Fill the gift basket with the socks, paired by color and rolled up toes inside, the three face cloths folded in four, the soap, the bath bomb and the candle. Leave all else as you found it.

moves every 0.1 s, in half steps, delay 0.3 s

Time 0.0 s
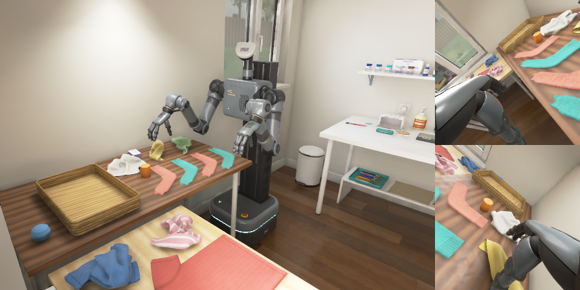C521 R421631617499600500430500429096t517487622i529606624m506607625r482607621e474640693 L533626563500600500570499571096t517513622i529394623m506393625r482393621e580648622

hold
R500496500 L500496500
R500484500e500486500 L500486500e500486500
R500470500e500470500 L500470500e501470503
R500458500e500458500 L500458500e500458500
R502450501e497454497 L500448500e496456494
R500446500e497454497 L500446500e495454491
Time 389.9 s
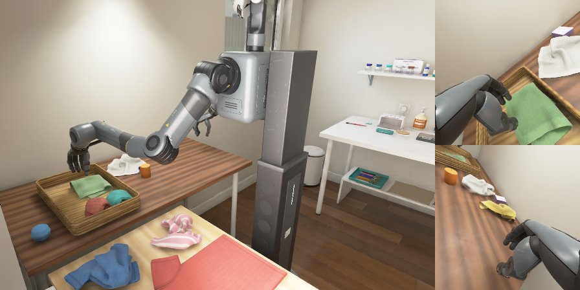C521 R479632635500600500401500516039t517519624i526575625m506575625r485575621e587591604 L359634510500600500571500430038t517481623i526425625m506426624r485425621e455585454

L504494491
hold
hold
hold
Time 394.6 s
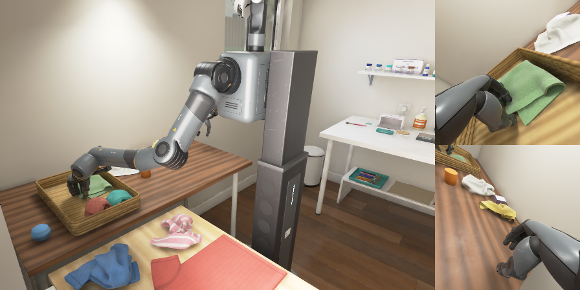C521 R479632635500600500401500516039t517519624i526575625m506575625r485575621e587591604 L360657500490599510570514430025t517473624i526431625m506432624r486433621e462589454

L503506497503500503500i499505500m500504500r500504500
L503506497503500503500t500497500i499506499m500504500
L504504495505498504500t500496500i499507499m500504500r500503500
L504504495505500504500t500500499i500503499m500499500r500503500
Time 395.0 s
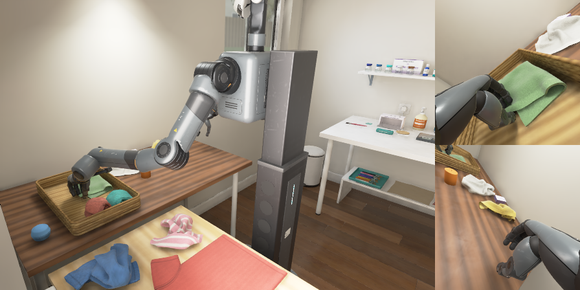C521 R479632635500600500401500516039t517519624i526575625m506575625r485575621e587591604 L360657501488598513570518431017t517468623i525433625m506436624r486438621e463589454

L503504497505500504500t501493498i500506499m500501500r500503500
L501504496504500506500t501487496i499509498m500503499r500503500
L504504495504500506500t502483494i499511496m500505498
L504504495505500504500t501488496i499509497
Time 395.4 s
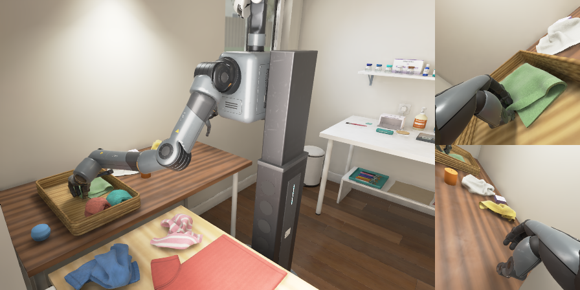C521 R479632635500600500401500516039t517519624i526575625m506575625r485575621e587591604 L360657500484597516569523432011t517466623i525437625m506439624r486442621e465590453

L503504497505500504500t501490496i499508497m500504499
hold
L501502498
Lt501490496
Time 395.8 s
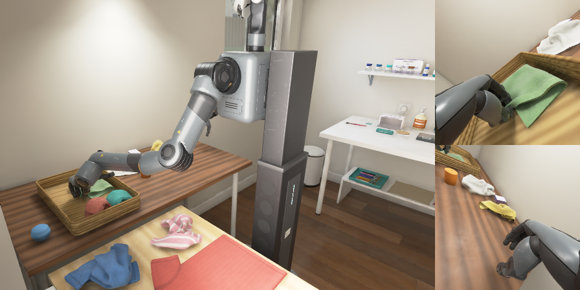C521 R479632635500600500401500516039t517519624i526575625m506575625r485575621e587591604 L361657500480596520568528433001t518458621i525440624m506441624r487444621e467590452

Li499509497r500501500
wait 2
L501494498498500499500
L501484498497500497500
L501480498495500496500
L502478501495500496500
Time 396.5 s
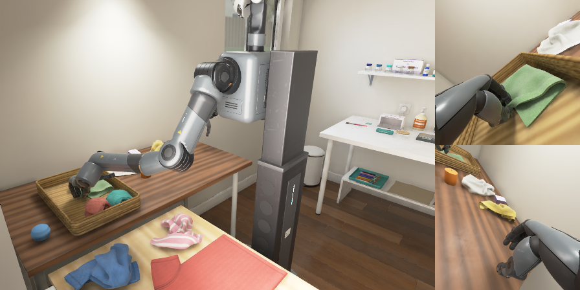C521 R479632635500600500401500516039t517519624i526575625m506575625r485575621e587591604 L361657499480596520568529433000t518458621i525440624m506441624r487445621e467590452

L502478501495500496500
L500478500497500497500
L501480498497500497500
L501480498497500497500
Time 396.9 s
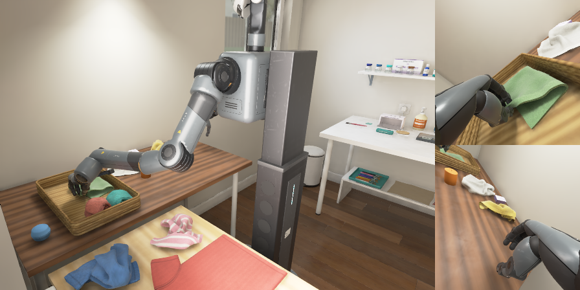C521 R479632635500600500401500516039t517519624i526575625m506575625r485575621e587591604 L361653499483597517569524432000t518458621i525441624m506442624r487445621e467589450

hold
L500496500
hold
hold
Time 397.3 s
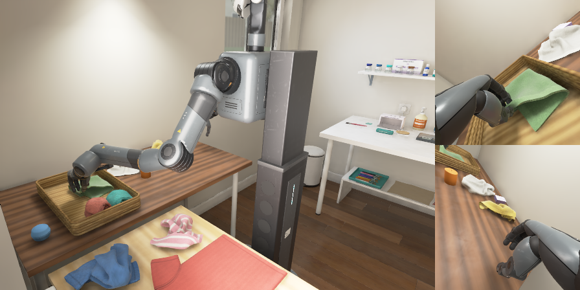C521 R479632635500600500401500516039t517519624i526575625m506575625r485575621e587591604 L361649499485598515570521432000t518458621i525441624m506442624r487445621e467589449

L502464512
L502430522502500501500
L503414525503500503500
L503416525503500503500
L502416527503500503500
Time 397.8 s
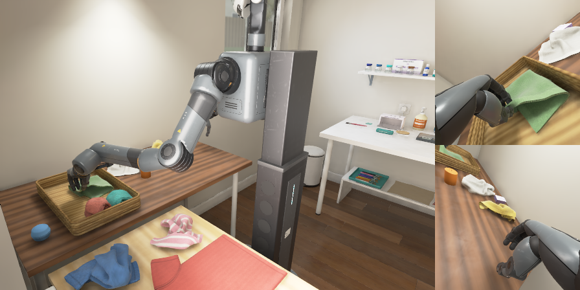C521 R479632635500600500401500516039t517519624i526575625m506575625r485575621e587591604 L361644500485598515570522432000t518458621i525441624m506442624r487445621e467588448

L503418525503500503500
R507498498 L504416523505500504500
R514498497 L505414521505500504500
R516496498500502500500 L505414519505500504500
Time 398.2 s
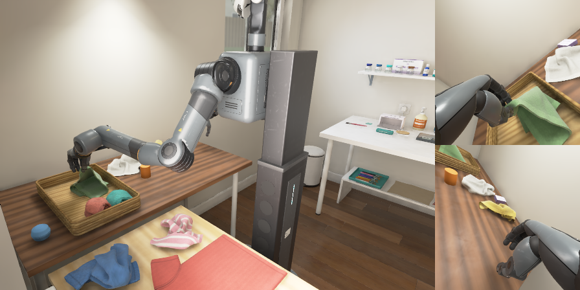C521 R479632635500600500401500516039t517519624i526575625m506575625r485575621e587591604 L362628505482597517570524432000t518458621i525441624m506442624r487445621e467587446

R516496498 L505414519505500504500
R516498498500502500500 L503414519503500503500e483494504
R516498498500504500500 L503414520503500503500e481492505
R516496498 L505412521505500504500
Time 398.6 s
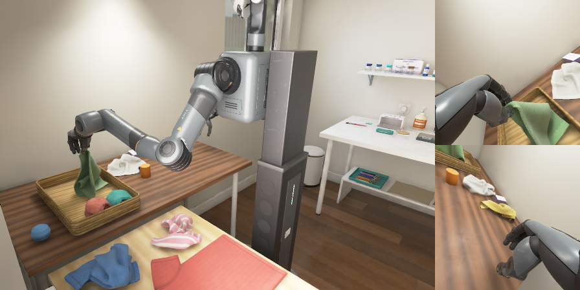C521 R481631634500600500401500517039t517519624i526575625m506575625r485575621e590591603 L363609510479596520569529433000t518458621i525441624m506442624r487445621e466585444

R519496497 L507414520505500504500
R521496495498502499500 L512418520505502504500
R523496496500504500500 L516422519505504504500
R527496496501504498500 L519424518507504505500
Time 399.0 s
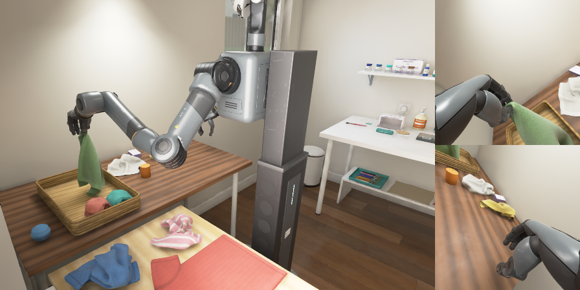C521 R484631634499600500402499519039t517519624i526575625m506575625r485575621e593590602 L363591514477595522568532434000t518458621i525441624m506442624r487445621e462583445

R527494496500504500500 L521424519506504507500
R527494496500504500500 L521426519506504507500
R526496495500504500500 L522428521505504504500
R523496496500504500500 L533452537504504501500
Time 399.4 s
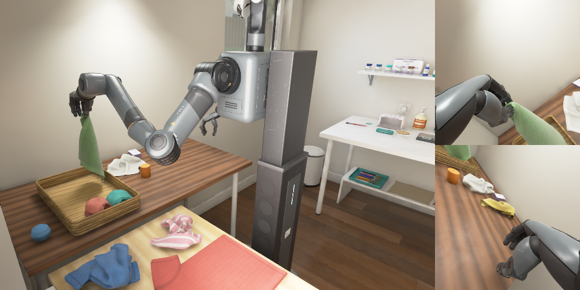C521 R490630633500600500402500521039t517519624i526575625m506575625r485575621e599589599 L367571519473592527565538435000t518458621i525441624m506442624r487445621e457580445

R520498497 L547480551502504501500
R518496498500502500500 L552494559500506500500
R519496497 L553496562500506500500
R519498497500504500500 L554494560500506500500
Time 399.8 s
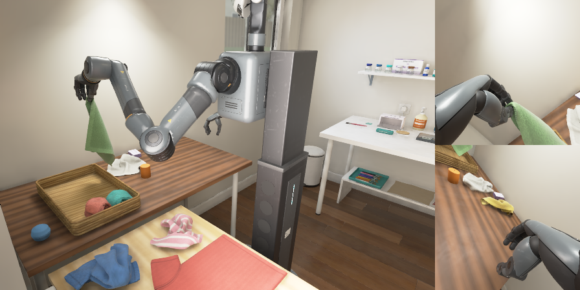C521 R495629632500600500403500524039t517519624i526575625m506575625r485575621e603588597 L371559525472591530563542434000t518458621i525441624m506442624r487445621e454578446

R519498497 L554494560500508500500
R519496497 L552494559500508500500
R520496497499502497500 L552494559500506500500
R519496497498504499500 L554494560503506499500
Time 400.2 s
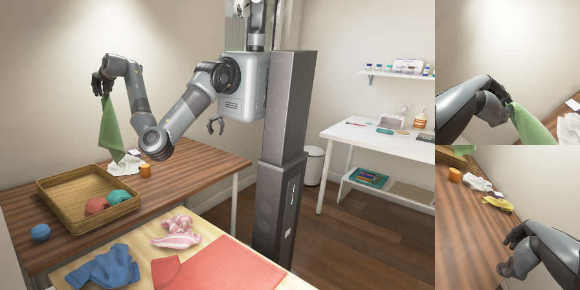C521 R499628631499600500403499526039t517519624i526575625m506575625r485575621e606587594 L383558538472591531560542432000t518458621i525441624m506442624r487445621e452579448

R519498497500504500500 L554494560503506499500
R519496497 L552494559500508500500
R519496497500502500500 L552494559500508500500
R513498499 L555500563500508500500
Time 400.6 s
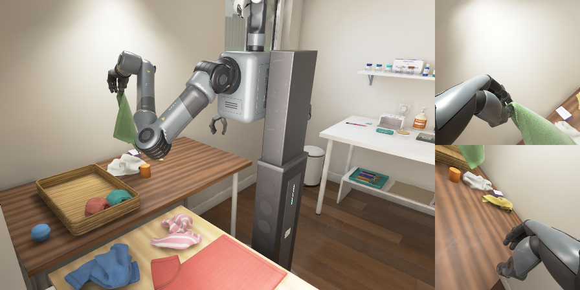C521 R503627630500600500404500528039t517519624i526575625m506575625r485575621e610586592 L394557551474591533556542429000t518458621i525441624m506442624r487445621e449579453

R511500500500502500500 L558506566500508500500
R507498498 L560508567500508500500
R507498498500502500500 L560510567500510500500
R509498499 L559508564501510498500
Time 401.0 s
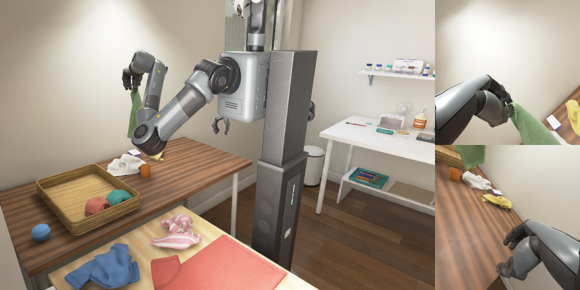C521 R507627630500600500404500529039t517519624i526575625m506575625r485575621e613584590 L406556564476591534552542426000t518458621i525441624m506442624r487445621e444578460

R509498499 L559508564501510498500
R507498498 L560508565502508501500
R507498498500502500500 L560508567502508501500
R509500499 L560508567500510500500
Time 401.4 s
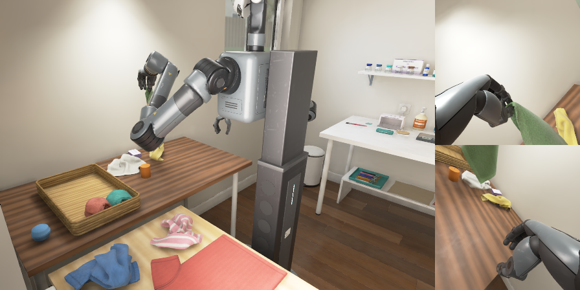C521 R509626630500600500405500531039t517519624i526575625m506575625r485575621e614584589 L419558578478591536548542423000t518458621i525441624m506442624r487445621e440579470

R509500499 L558508566500510500500
R507498498 L559508564501510498500
R507498498500502500500 L560508565501508498500
R510498497 L560508567500508500500
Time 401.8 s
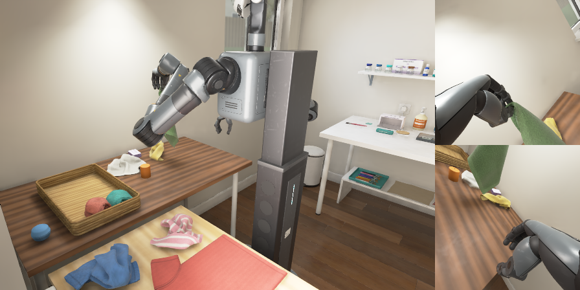C521 R510626629500600500405500532039t517519624i526575625m506575625r485575621e616583588 L432559593480591537542542420000t518458621i525440624m506442624r487445621e439579483

R510498497 L560508567502510501500
R509498499 L560508565503510499500
R507498498 L556506561500508500500
R504498500500502500500 L535504537500506500500
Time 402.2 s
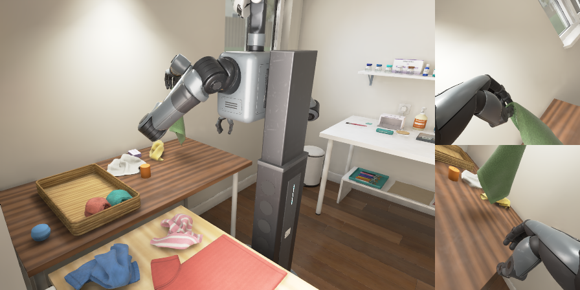C521 R512626629500600500405500532039t517519624i526575625m506575625r485575621e618582586 L447562609483591538537542417000t518458621i525440624m506442624r487445621e440579501

hold
R499500497
hold
hold
